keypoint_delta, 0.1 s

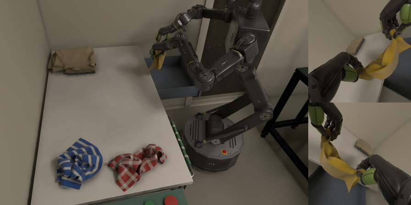R 98 769 1462, -20 98 -3, -97 -21 -15, 0, tips 18 49 120, 23 60 126, 4 54 124, -12 52 122, -28 54 109. L 64 766 1286, -19 98 9, 87 21 -45, 0, tips 16 -49 121, 22 -61 126, 4 -57 124, -12 -54 122, -28 -55 109. Base. Camera 1759, 4 66 75, 100 -6 0

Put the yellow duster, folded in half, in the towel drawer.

R500500500499500500499500500t504532479i496473487m501491495r500500500l500499500 L499500500501500500501500500t505469478i498526488m500510495r500500500l500500500 B491493507
